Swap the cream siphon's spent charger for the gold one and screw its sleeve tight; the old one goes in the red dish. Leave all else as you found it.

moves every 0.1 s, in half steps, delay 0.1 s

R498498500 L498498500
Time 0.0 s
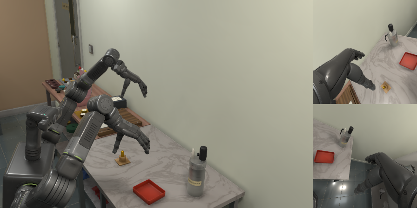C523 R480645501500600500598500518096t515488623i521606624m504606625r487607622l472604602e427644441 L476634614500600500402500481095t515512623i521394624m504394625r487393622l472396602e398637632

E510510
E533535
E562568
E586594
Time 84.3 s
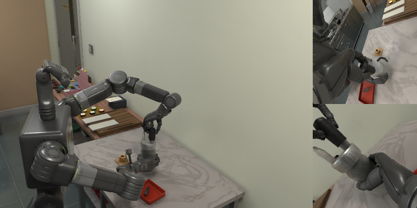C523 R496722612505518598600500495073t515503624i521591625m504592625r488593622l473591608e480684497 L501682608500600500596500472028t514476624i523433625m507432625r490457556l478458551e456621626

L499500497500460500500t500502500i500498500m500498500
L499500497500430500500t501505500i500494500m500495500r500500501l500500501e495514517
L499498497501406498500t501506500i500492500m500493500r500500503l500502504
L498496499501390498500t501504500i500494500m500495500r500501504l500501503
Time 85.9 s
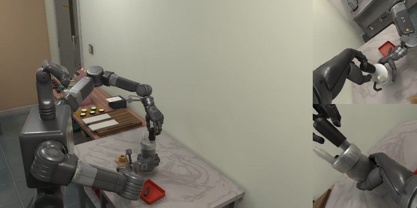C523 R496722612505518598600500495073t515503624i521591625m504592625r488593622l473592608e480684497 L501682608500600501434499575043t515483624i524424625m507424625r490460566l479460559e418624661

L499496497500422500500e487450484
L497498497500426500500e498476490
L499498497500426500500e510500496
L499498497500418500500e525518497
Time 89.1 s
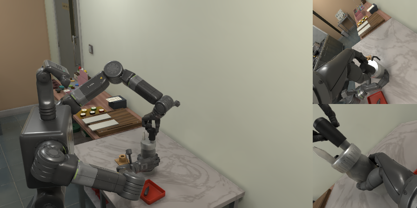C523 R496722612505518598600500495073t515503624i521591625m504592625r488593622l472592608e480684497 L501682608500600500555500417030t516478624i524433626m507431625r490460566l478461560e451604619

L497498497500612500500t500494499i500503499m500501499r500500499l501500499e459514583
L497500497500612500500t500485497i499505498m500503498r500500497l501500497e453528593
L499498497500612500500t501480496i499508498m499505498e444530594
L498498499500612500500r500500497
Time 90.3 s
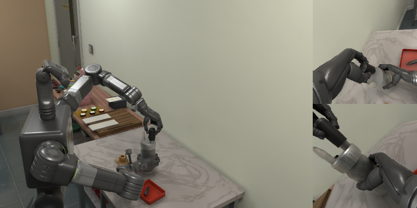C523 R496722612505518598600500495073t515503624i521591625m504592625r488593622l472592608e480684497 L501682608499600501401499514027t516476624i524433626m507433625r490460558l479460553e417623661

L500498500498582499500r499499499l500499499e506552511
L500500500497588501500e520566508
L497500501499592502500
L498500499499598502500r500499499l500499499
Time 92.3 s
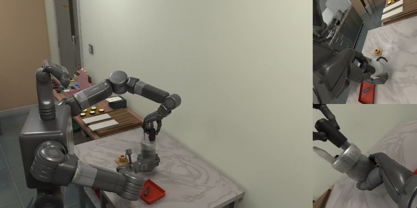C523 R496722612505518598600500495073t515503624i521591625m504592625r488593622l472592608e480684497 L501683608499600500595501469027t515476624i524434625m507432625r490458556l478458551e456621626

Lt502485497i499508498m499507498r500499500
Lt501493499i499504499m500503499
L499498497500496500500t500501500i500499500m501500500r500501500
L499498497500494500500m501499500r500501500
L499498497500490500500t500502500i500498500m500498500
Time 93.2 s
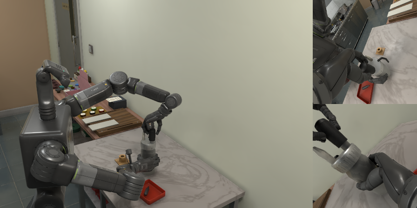C523 R496722612505518598600500495073t515503624i521591625m504592625r488593622l472592608e480684497 L501683608500600500599500484034t515479624i524430626m507429625r490458556l478458551e456622627

L497496497501394498500r500501507l501502506e479506539
L498496499500390500500l500501503
L498496499500390500500e454518570
L497498497500388500500r500500502l500500502e439532585
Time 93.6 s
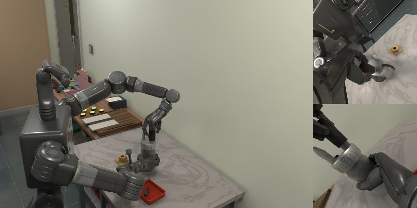C523 R496722612505518598600500495073t515503624i521591625m504592625r488593622l472592608e480684497 L501683608500600501587500549043t515482624i524424626m506424625r490459562l478460556e452624634

L497498497500388500500r500500502e427534587
L496498498499388497500r500500502
L499496497499388497500l501500502e411496567
L499494497501388498500
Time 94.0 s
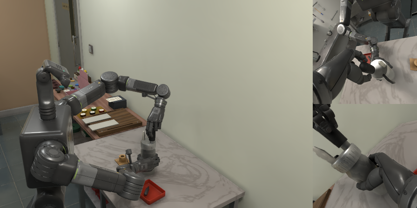C523 R496722612505518598600500495073t515503624i521591625m504592625r488593622l472592608e480684497 L501683608499600501528500596043t515482624i524424626m506424625r490459565l478460558e438629651

L497496497501390498500e415476543
L497498497501392498500
L498498495499400497500e437458515
L498498495498412499500
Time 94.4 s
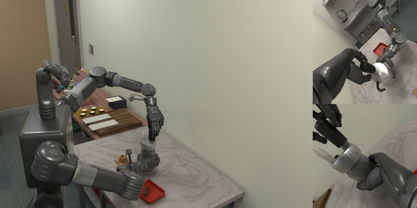C523 R496722612505518598600500495073t515503624i521591625m504592625r488593622l472592608e480684497 L501683608499600501453499588043t515482624i524424626m506424625r490459566l479461559e422624660

L500496496500420500500
L499496497500424500500e484428472
L497496497501428498500e494426463
L497498497500432500500e501444466
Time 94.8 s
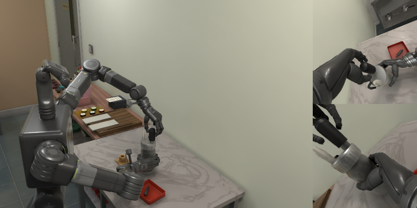C523 R496722612505518598600500495073t515503624i521591625m504592625r488593622l472592608e480684497 L501683608500600500412499548043t515482624i524424626m506424625r490459566l479461559e415612657

L500498496500428500500e512478481
L499498497500422500500e525508493
L501496498501416498500e538524498
L501498498501406498500e556532491
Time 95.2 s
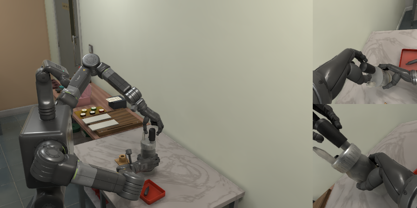C523 R496722612505518598600500495073t515503624i521591625m504592625r488593622l472592608e480684497 L500683608499600500400499500043t515482624i524424626m506424625r490459566l479461559e417606653

L501498498500394500500e575532477
L499498497500390500500
L500496496500388500500
L498498495502388501500
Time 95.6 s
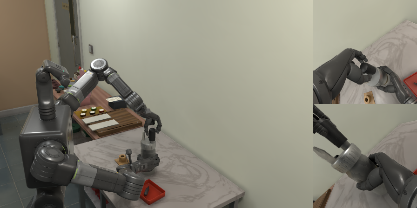C523 R496722612505518598600500495073t515503624i521591625m504592625r488593622l472592608e480684497 L501683608500600500424500435043t515482624i524424626m506424625r490459566l479461559e431611648

L498498495500388500500e570494425
L497500497499386502500
L497498497499388502500e554502434
L497498497500388500500
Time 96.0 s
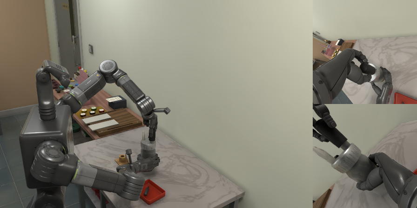C523 R496722612505518598600500495073t515503624i521591625m504592625r488593622l472592608e480685497 L501683608500600500492500400043t515482624i524424626m506424625r490459566l479461559e445610634

L499496497502390501500e541518454
L499498497500404500500
L499498497500422500500e521512476
L496500498500434500500e511476453
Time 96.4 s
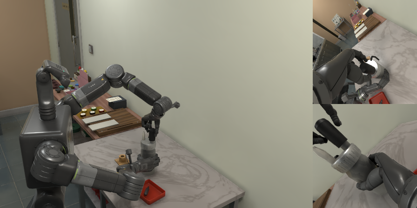C523 R496722612505518598600500495073t515503624i521591625m504592625r488593622l472592608e480684497 L501683608500600500562500421043t515482624i524424626m506424625r490459566l479461559e453613625

L496498498500446500500e506454433
L499494497501470498500
hold
L499498497500500500500
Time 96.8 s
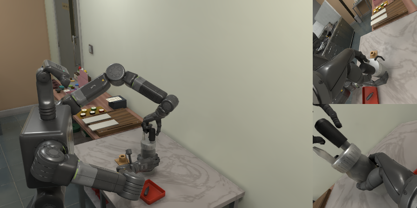C523 R496722612505518598600500495073t515503624i521591625m504592625r488593622l472592608e480684497 L501683608500600500586500449043t515482624i524424626m506424625r490459566l479461559e454607615

hold
Lt500498500i500502500m500502500
L497498497500502500500t500495500i500506500m500505500
L497498497500504500500
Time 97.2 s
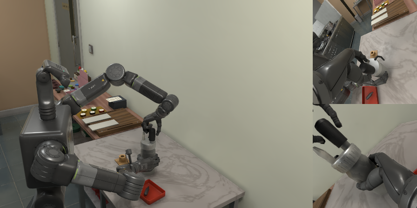C523 R496722612505518598600500495073t515503624i521591625m504592625r488593622l472592608e480684497 L501683608500600500586500450042t515482624i524424626m506424625r490459566l479461559e454607615

L499498497500518500500t500495500i500506500m500505500e498504510
L499498497500534500500t500496500i500506500m500505500
L497498497500562500500t500496500i500506500m500505500
L497496497500588500500t500501500i500504500m500505500
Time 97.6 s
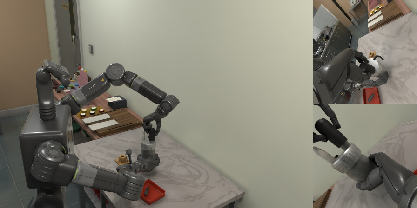C523 R496722612505518598600500495073t515503624i521591625m504592625r488593622l472592608e480684497 L501683608500600500580500440030t515477624i524431626m506430625r490459566l479461559e454607617

L497498497500606500500t500496499i499502499m500501499
L497498497500608500500t500491498i499504499m500502499r500500498l500500498e464494554
L499498497500608500500t500489498r500500497e462512575
L498498499500608500500i499505499m500503499l501500497e458530591
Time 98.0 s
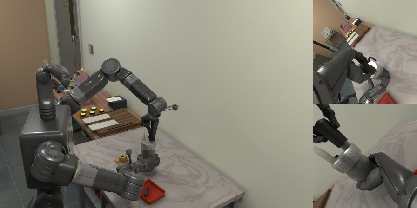C523 R496722612505518598600500495073t515503624i521591625m504592625r488593622l472592608e480685497 L501683608500600500525500403029t516477624i524433626m506432625r490459565l479460559e448603623

L498498499500608500500t499490498m500504499r500500497
Rt501533497m501491499r499495500 L498498499500608500500i499506498r500500497l501499498e440528588
L496498498500608500500t499491498l500500498e434540592
L496498500498608499500r500500497l500500498
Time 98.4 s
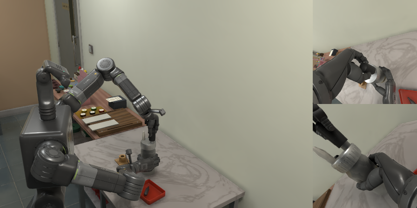C523 R496722612505518598600500495073t515503624i521591625m504592625r487593622l472592608e480685497 L501683608499600500451500413028t516476624i524433626m506432625r490459562l479460556e438608640

L497498501498608499500
L498498499500608500500r500499497l500499498e422544567
L498498499500602500500
L498498499498594499500
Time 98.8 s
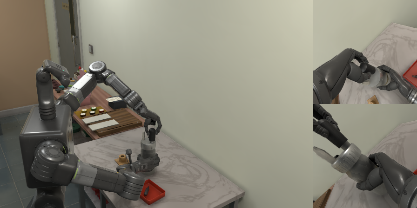C523 R496722612505518598600500495073t515503624i521591625m505592625r487593621l472592608e480684497 L501683608499600500404499471028t516476624i524433625m506432625r490459559l479460553e423617656

L498498499498588499500r499499498l500499498e462536530
L500498500498584499500
L499498502498584499500e494558519
L500498500497584501500e511576515
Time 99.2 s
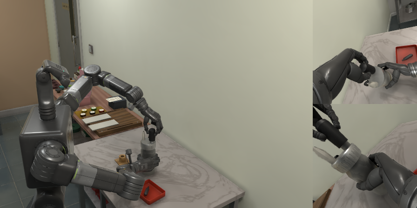C523 R496722612505518598600500495073t515503624i521591625m505592625r487593621l472592608e480684497 L501683608500600501409500540028t516476624i524433625m506432625r490458556l478458551e416627663

L499498502497588501500e525584508
L497498501499592502500e541572495
L497498501499600502500
L499498497498606504500
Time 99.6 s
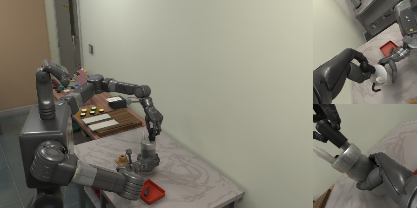C523 R496722612505518598600500495073t515503624i521591625m505592625r487593621l472592608e480684497 L501683608501600501442499582028t516476624i524433625m506432625r490458556l478458551e420639663

L499498497497610503500
L496498498497610501500e585506447
Rm500491499r501495501 L496498498500610500500e582488439
L496498498500594500500
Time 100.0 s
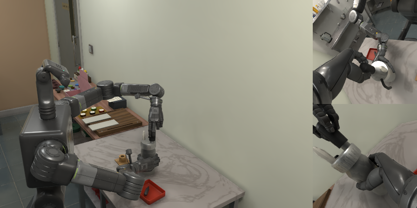C523 R496722612505518598600500495073t515503624i521591625m505592625r487593621l472592608e480684497 L501683608500600500513500599028t517476624i524433625m506432625r490458556l478458551e435643655

L496498498502554501500t496492498i500506499r500499500
Rr500496500l499498501 L496498500502520501500
Lt492492498
L496498500
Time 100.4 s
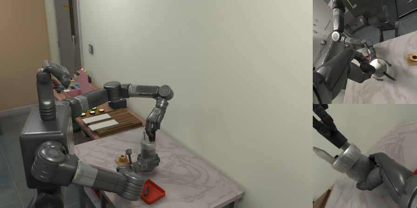C523 R496722612506518598600499494073t515503624i521591625m505592625r488593622l473592608e480685497 L501683608500600500553500585027t519475624i524432626m505433625r490457556l478458551e444642648

Lt492491498
L497498497500502500500t492483495i499510497m501506497r500500501l500500501
L496498498500504500500t493477493i498514496m501510496
L496498498500512500500t493477493
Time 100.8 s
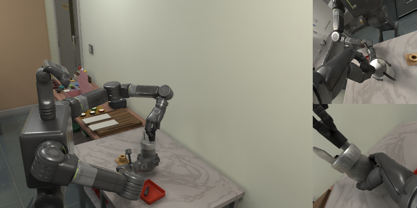C523 R496722612506518598600499494073t515503624i521591625m505592625r488593622l472592608e480685497 L500683608500600500554500584026t519475624i524433626m506433625r490457557l478458551e445642648

L496498498502520501500r500500499l500500499
L496498498502522501500
L496498498500522500500t492477492
L496498498500516500500
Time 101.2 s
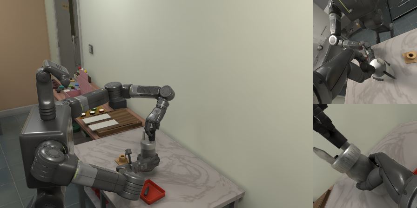C523 R496722612506518598600499494073t515503624i521591625m505592625r488593622l472592608e480685498 L500683608500600500562500578025t520474624i524433626m506434625r490457556l478458551e447642646

Lt489477492r500499500
hold
Lt487477492i499514496
hold
Rt500533497l500498501 L496498498500500500500t494487496i499508498m501505498
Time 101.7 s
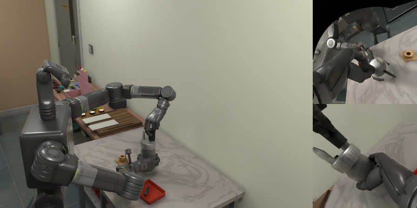C523 R496722612507518598600499493073t515503624i521591625m505592625r488593622l472592608e480685498 L500683608500600500567500575025t521474624i524433626m505434625r490457556l478458551e448642645

L496498498500492500500t499498500i499501500m500501500
L496496498500486500500t500501500i499499500m500499500e490492509
L496496498502482501500t499501500i500498500m500498500
L496488498503484499500t499501500i500498500m500497500
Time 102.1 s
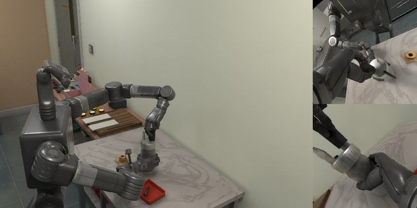C523 R496722612506518598600499494073t515503624i522591625m505592625r488593622l473592608e480685498 L500683608500600499562501579028t522476624i523431626m505433625r490457556l478458551e447641646

L496472498501490498500t499502500i500498500m500497500
L494448498t498507500i500493500m501493500r500502502l501501502
L484424496500498500500t496512500i500488500m501486500r500501503l500501503
R502492494 L465412490t495510500m501488500r500502507l501502506
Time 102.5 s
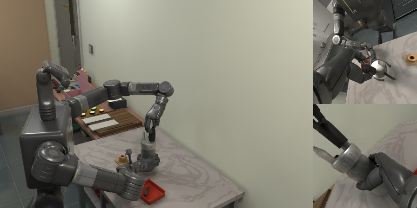C523 R496722612505518598600500495073t515503624i521591625m505592625r488593622l472592608e480685497 L500676608500600500557500582038t520480624i523426626m506427625r490458557l478459552e445639647

R511482489 L436422486m500493500r500500505e462468528
R526474480 L422440485m500499500r500501503e450478538
R544474466 L426456484t499501500r500500502l500500502e456484532
R558478455 L447470487r500500502
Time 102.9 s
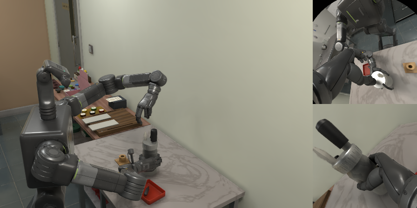C523 R499720609505518598600500495073t513503624i520591625m504592625r487593622l471592608e481683495 L488662606500600500557500583055t516488624i523418626m506417625r490459563l479461557e438633652

R565486447 L473486491t499500500r500500502l500500502
R570486447t504533497l502498501
R572492448 Lr500501501
R569492449 Lr500501501l501500501
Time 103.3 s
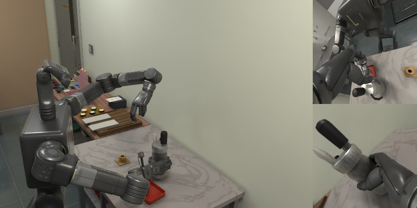C523 R513719599505518598600500495073t513503624i520591625m504592625r487593622l472592608e485679486 L483660605500600500556500583055t515489624i523418626m506417625r490459565l478461559e434632655

R567492448t505533497m500490499l501500500
R565494447l501496501
R568494446l501500500
R570494447l501496501
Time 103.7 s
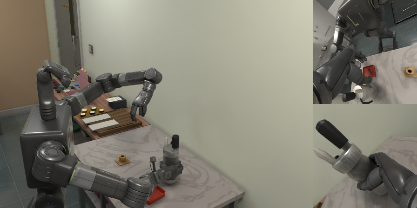C523 R527719590505517598600500495073t513503624i520591625m504592625r487593622l472592608e486677478 L483660606500600500556500583055t515489624i523418626m506417625r490460566l479461560e434632655

R570494447e501494477
R568494446e501496481
R568492446e499502482
R567492448e497506486
